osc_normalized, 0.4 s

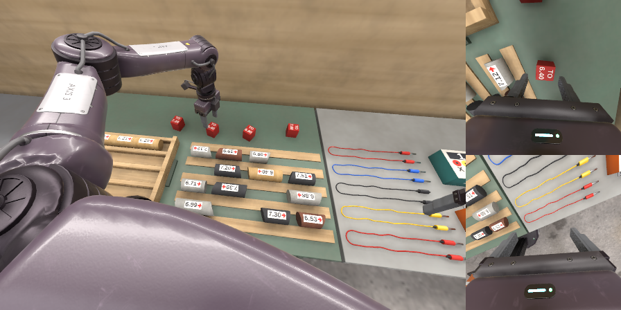R 409 -369 256, 0 0 -100, -1 -100 0, 110. L 565 353 90, -1 0 -100, 100 -5 -1, 63. Base. Head 26 57. Camera 120 30 653, 49 24 -84, 43 -90 0

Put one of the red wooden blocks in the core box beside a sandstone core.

[-0.002, 0.000, 0.001, 0.000, 0.000, 0.000, -1.00, 0.023, -0.022, -0.007, 0.000, 0.000, 0.000, -0.14, 0.000, 0.000, 0.000, 0.000, 0.000]
